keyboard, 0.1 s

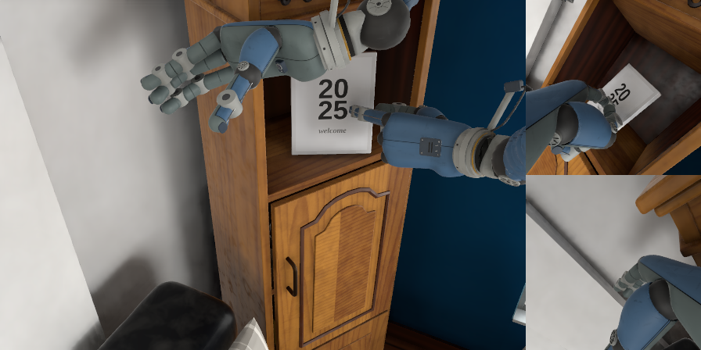R -128 357 690, -71 36 -61, -63 7 77, 154, tips 26 -17 196, 37 167 199, 7 168 200, -22 168 194. L 279 576 979, 6 38 92, 100 0 -6, 0, tips 56 -123 151, 50 -175 193, 9 -65 103, -18 -60 95. Camera 677, -2 59 81, 100 4 0

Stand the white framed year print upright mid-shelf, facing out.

R> s1 L> a20 r7 s1 i1 index 0 -1 0
